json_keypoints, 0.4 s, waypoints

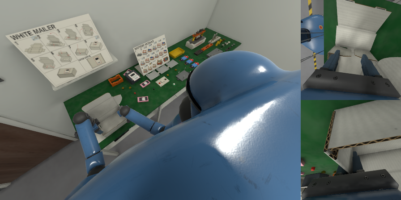R 529 -85 30, 53 1 -85, -2 100 0, 15. L 488 138 81, -1 0 -100, 100 2 -1, 66. Base. Camera 79 -40 852, 40 -32 -86, -63 -77 0
{"right": {"points": [465.1, -86.7, 131.9, 529.5, -102.9, 30.4, 529.0, -67.4, 30.5]}, "left": {"points": [488.7, 137.9, 200.5, 530.8, 138.8, 80.2, 444.6, 136.9, 80.9]}, "base": [0.0, 0.0, 0.000]}

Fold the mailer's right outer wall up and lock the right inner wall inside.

{"right": {"points": [466.0, -90.8, 115.1, 529.5, -103.9, 13.1, 528.9, -74.8, 13.2]}, "left": {"points": [490.0, 136.7, 196.3, 530.8, 137.4, 75.5, 444.4, 135.4, 77.2]}, "base": [0.1, 0.1, 0.000]}
